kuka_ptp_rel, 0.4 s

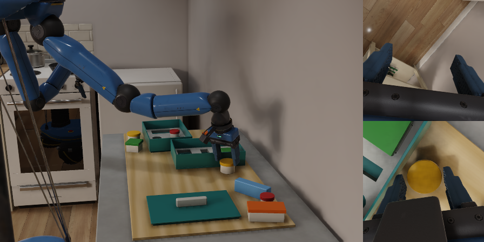R joints 55 47 52 16 -93 -69, 487 -699 58, 28 8 -96, 26 -96 0, 62. L joints 11 9 126 0 -114 -98, 496 299 126, 35 7 -93, 93 4 35, 94. Torso joints 643. Base. Camera -540 -1752 627, 59 75 -28, 79 -62 -1

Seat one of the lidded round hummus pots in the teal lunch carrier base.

R: PTP_REL {A1 -0.02, A2 -0.18, A3 -0.55, A4 -0.04, A5 0.96, A6 -0.32}
R: GRIP(23.3)
